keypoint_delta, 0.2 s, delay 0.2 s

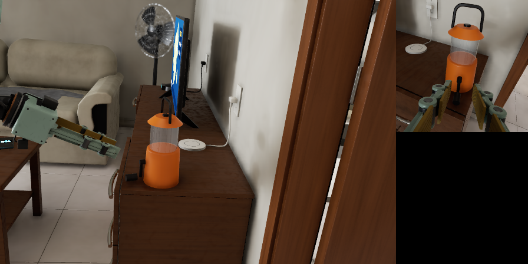R -216 377 912, 82 44 36, 40 0 -92, 46. Camera 505, 3 32 95, 100 -10 0

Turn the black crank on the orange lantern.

R531564522501499499500499498
